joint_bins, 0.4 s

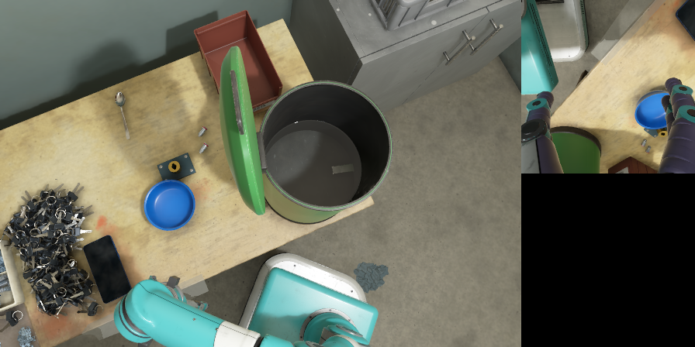R joints -91 13 86 -29 96 -28, 53 366 196, 0 0 -100, 1 100 0, 106, tips 0 -62 123, 10 60 124, -10 60 124. Torso joints 402. Camera 197 234 1041, 18 8 -98, 37 -93 0

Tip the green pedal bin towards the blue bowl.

132 78 161 128 128 153 180 128 136 128 128 118 128 128 118 128 128
